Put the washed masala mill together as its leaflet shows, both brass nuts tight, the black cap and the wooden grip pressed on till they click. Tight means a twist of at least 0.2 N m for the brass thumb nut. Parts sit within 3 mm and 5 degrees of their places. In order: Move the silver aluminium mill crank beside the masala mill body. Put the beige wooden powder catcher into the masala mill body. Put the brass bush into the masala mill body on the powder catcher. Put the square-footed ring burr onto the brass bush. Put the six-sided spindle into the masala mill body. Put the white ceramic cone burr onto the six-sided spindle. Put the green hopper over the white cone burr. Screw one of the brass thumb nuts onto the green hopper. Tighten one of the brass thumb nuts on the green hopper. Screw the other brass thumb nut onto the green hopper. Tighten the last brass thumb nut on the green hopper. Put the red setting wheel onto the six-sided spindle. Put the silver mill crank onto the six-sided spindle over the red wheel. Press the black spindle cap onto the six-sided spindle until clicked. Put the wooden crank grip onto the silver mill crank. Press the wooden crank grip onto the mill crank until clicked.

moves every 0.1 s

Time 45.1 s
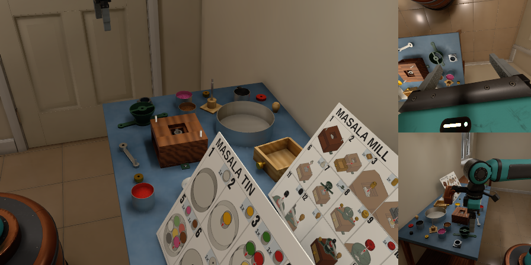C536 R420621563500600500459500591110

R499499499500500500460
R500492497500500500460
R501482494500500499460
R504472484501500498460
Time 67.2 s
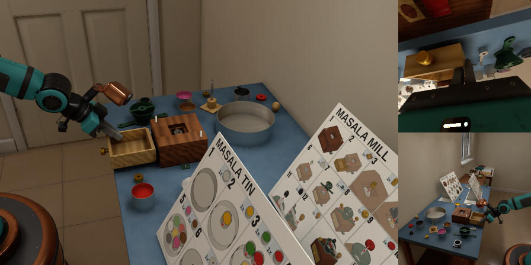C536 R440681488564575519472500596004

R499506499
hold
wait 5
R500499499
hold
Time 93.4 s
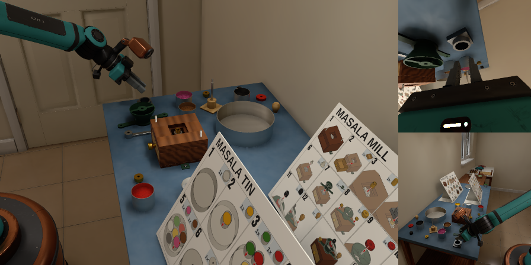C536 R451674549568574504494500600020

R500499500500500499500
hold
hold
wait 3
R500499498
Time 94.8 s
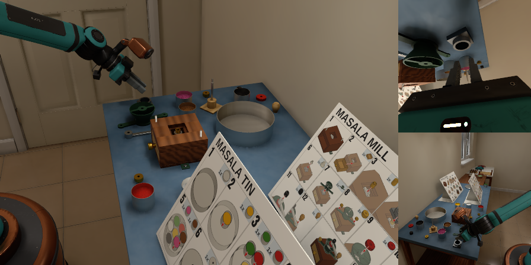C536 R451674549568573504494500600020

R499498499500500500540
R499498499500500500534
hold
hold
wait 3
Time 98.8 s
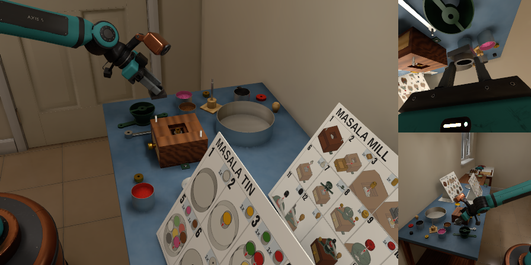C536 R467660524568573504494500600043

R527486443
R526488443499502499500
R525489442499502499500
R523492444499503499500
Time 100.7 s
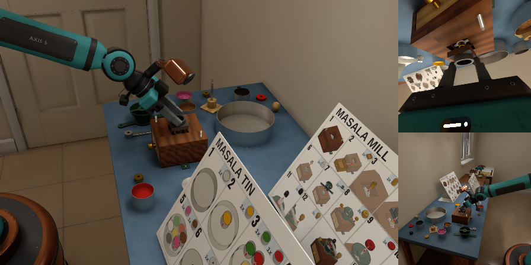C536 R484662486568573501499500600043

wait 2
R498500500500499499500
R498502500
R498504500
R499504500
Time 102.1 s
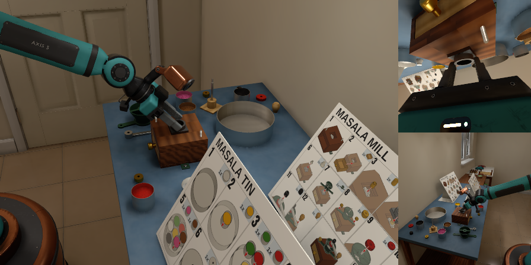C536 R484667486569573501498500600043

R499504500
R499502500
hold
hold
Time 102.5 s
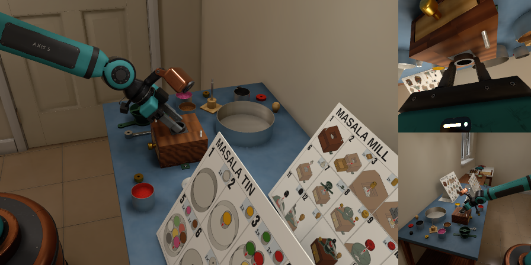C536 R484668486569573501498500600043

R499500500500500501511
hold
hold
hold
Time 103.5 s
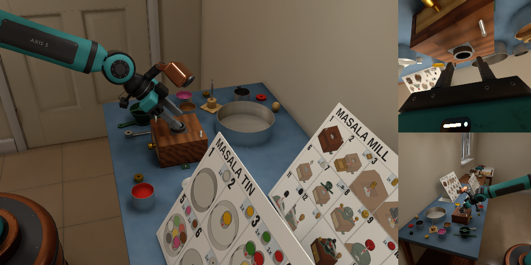C536 R484663486568573502498500600054

R508474527500494499500
R512481541500492499500
R514486553500489499500
R516488560500487499500
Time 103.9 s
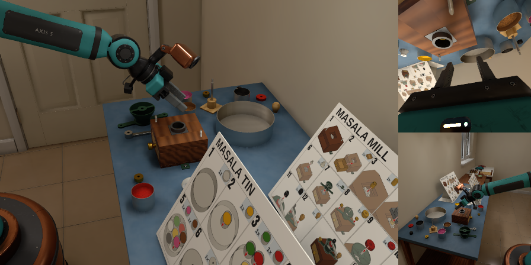C536 R488655498568573507489500599054

R517489563501486499500
R517490564501486499500
R517493564501487499500
R517494563501487498500
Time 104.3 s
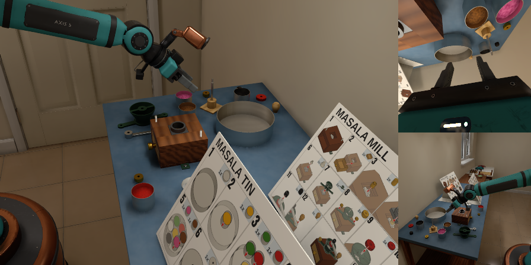C536 R494652521567572518473501596054

R517497558501488498500
R516500550501490499500
R514506535501493499500
R511511522
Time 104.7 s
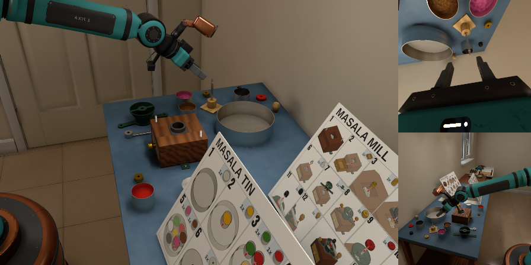C536 R500653539565571527461501592054

R507510510501498499500
R503505504501499500500
R500500500
hold
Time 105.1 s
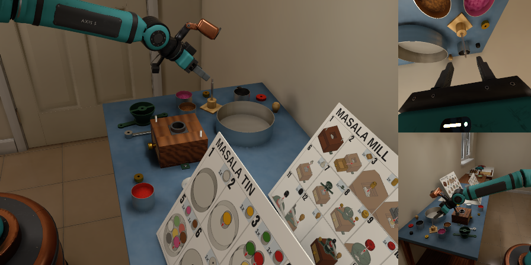C536 R502655542564571529459500591054

hold
hold
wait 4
R503506503500500500476
R507514506
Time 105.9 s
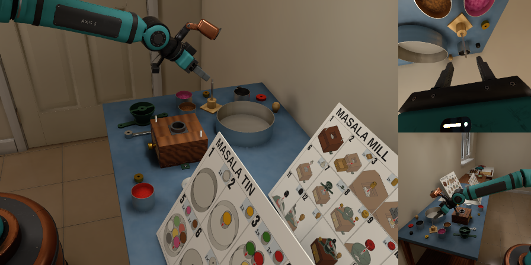C536 R502656542565571529459500591054

R511525508
R513529507
R513531506
R514530506
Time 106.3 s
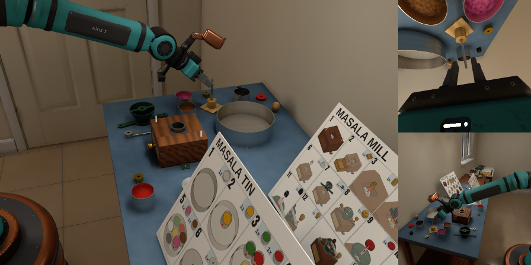C536 R507666545564571529459500591030

R512526505
R510521504
R505512502
hold
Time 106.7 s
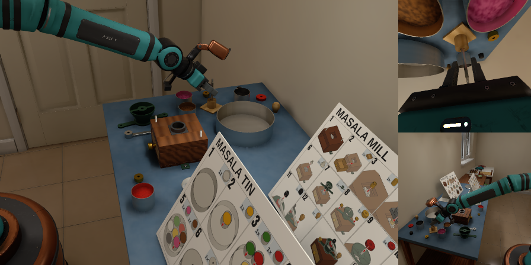C536 R511674546564571529459500591030

hold
hold
hold
R500499500500500500470
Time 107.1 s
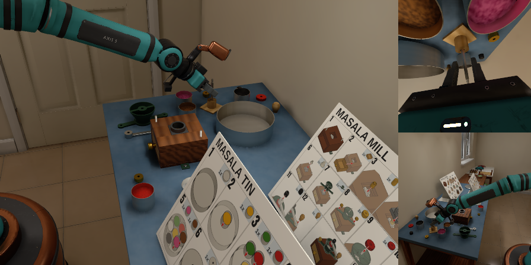C536 R511675546564571529459500591026

hold
hold
hold
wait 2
R499488500
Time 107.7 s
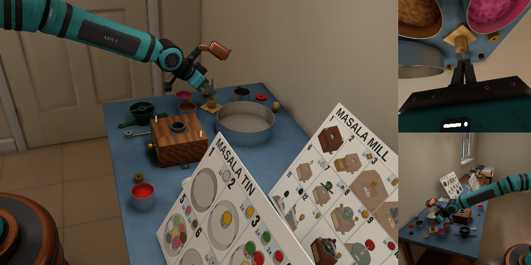C536 R511675546564571529459500591006

R499476499
R498465498
R496462494
R492465484
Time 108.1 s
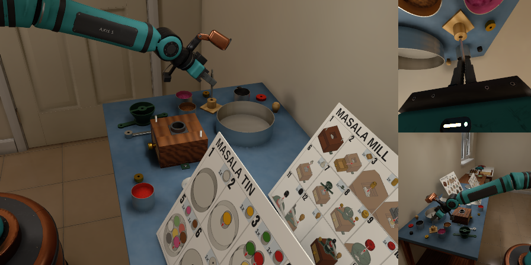C536 R510664546564571529459500591006

R487469471500501499500
R480475456
R476478447500502500500
R473480442500502501500
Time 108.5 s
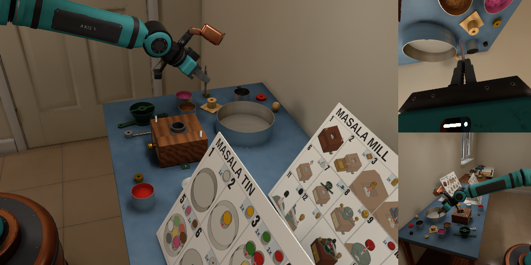C536 R504655530565570528461500592006

R473481441500502501500
R473483440500502500500
R473484440500502500500
R473485439499502500500
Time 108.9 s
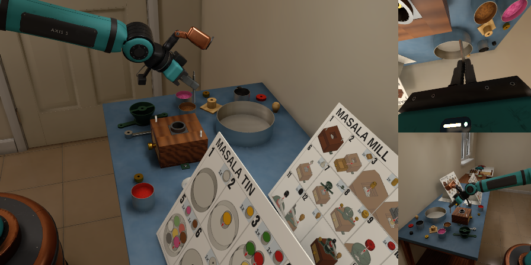C536 R494649509565571527463499593006

R473486441499502501500
R475489445499502500500
R478493453500502500500
R484504465
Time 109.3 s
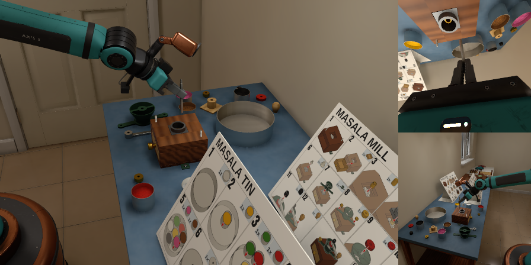C536 R486646490566571526464499593006

R489513477
R495521489
R497522496
R499515500
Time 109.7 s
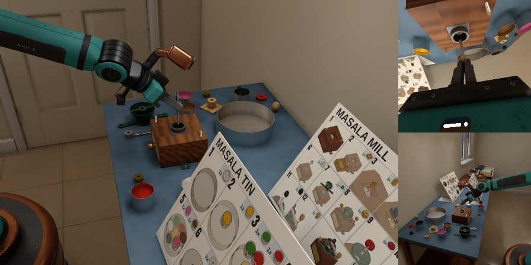C536 R485653486566571525465499594006

hold
R499500500
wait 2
R499499500
R499501500500499500500
R499503500500498500500
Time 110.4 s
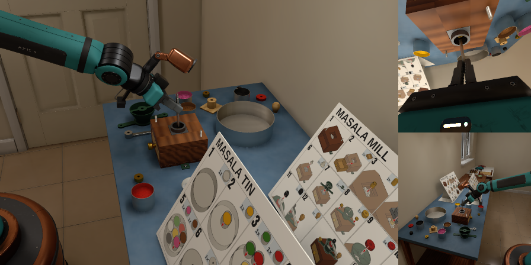C536 R484654486566571525465499594006

R499503500
R499503500
R499503500
R499503500
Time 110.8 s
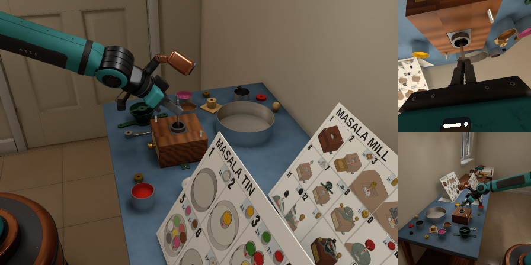C536 R484656486565571526463499593006

R499503500
R499503500
R499503500
R499504500
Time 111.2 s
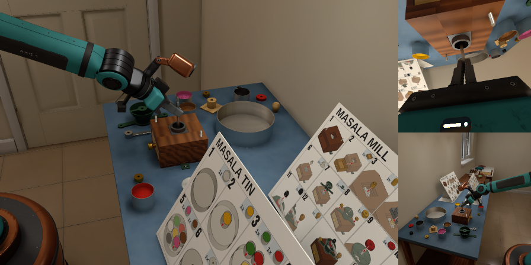C536 R485658486565571526463499593006

R499504500
R499504500
R499504500
R499504500
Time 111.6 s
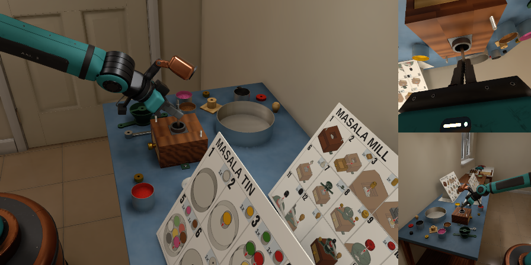C536 R485659486565571526463499593006

R499504500
R499503500
R499503500
hold
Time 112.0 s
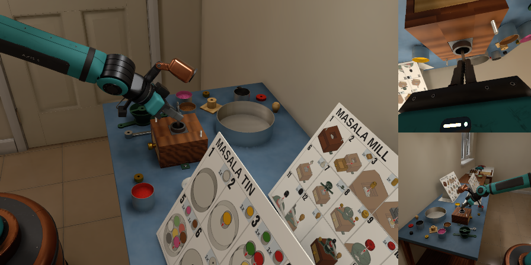C536 R485661486565571526463499593006

hold
hold
R499499500500500500518
hold
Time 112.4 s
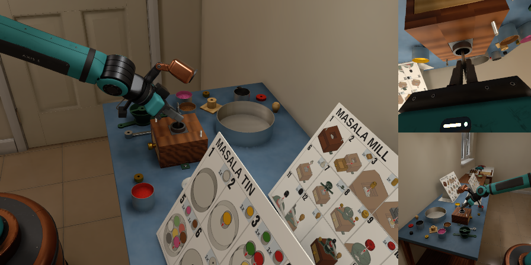C536 R485662486565571526463499593020

hold
hold
hold
hold
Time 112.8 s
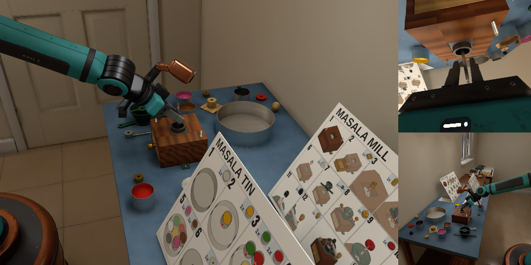C536 R485662486565571526463499593024

hold
R492491498500500500516
R485484495
R477475492
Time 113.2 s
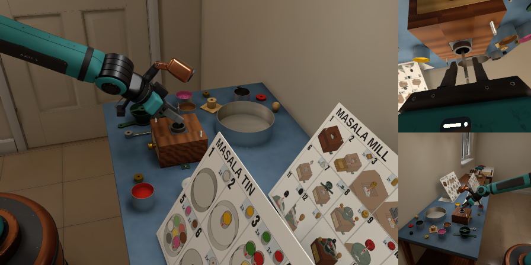C536 R483660486565571526463499593040

R476475490
R481478485499503500500
R488485479499507500500
R501494471500512500500
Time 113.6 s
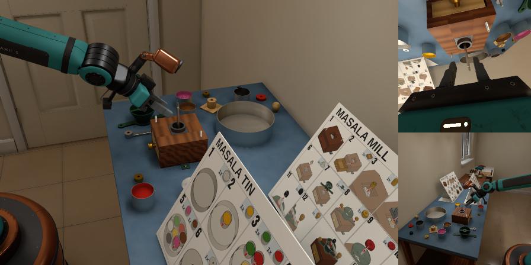C536 R476652481566571524466500594040

R511503466500516500500
R520509463500519500500
R523510465500520499500
R525509467500519499500
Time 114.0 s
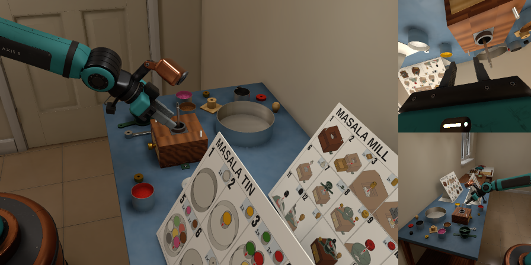C536 R481654468570571510487499599040

R525508470499518499500
R524508472499517499500
R523508473499517499500
R523508473499517499500
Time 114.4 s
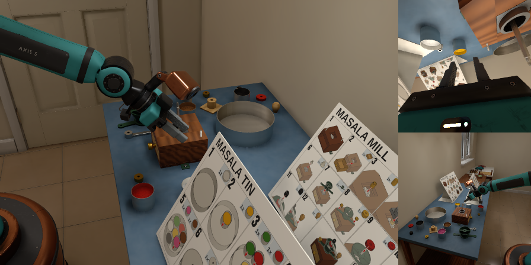C536 R490658458571570495508499600040

R523509473499517499500
R524510473499517498500
R525511472499518498500
R527512469499520498500
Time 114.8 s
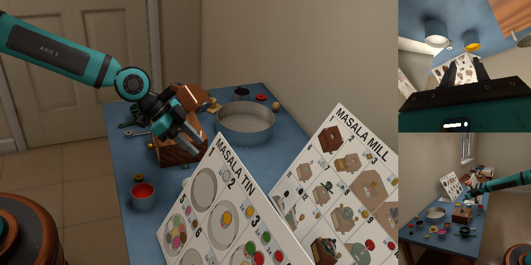C536 R499662449569569480528500596040

R529513465499522499500
R528515462499522499500
R526516463499520499500
R519519472500515499500
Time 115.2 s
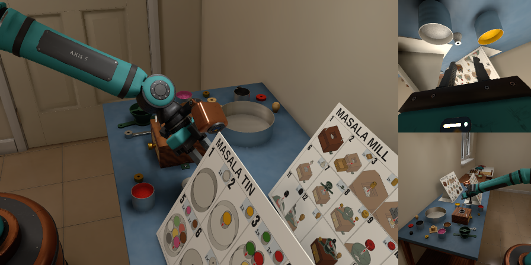C536 R510667436562569462552500586040

R512519482500509499500
R505513492
hold
R499500500
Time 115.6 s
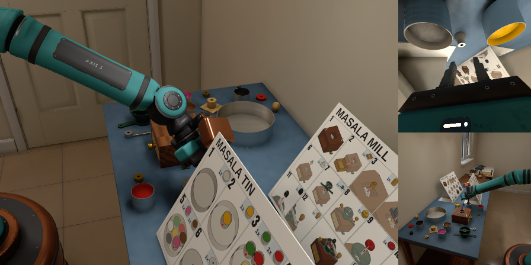C536 R513673431560568457558500581040

hold
hold
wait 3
R500510500
R501522499
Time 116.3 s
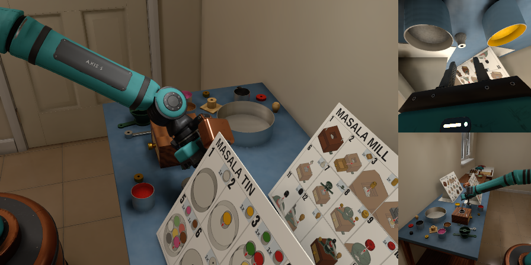C536 R513675431560568457558500581040

R502531499
R502528498
R501518499
hold
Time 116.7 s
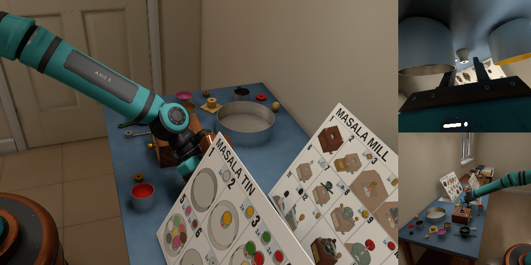C536 R514684430559568457558500581040

hold
hold
hold
R499498501500500500460
hold
